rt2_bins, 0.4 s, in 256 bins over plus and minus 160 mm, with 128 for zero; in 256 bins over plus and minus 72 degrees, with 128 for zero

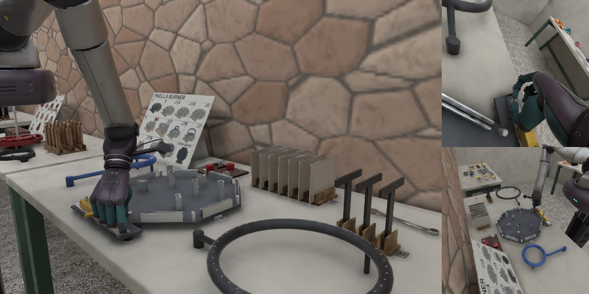R 255 -269 842, 0 0 -100, -43 -90 0, 2, tips 17 34 106, 23 56 108, 7 44 67, -10 40 60, -21 40 54. Base. Camera 157 -1024 1189, 41 89 -22, 91 -42 -2

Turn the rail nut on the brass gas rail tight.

0 129 128 128 128 128 102 255 130 133 124 129 125 125 128 128 126 128 129 127 128 129 126 128 128 128
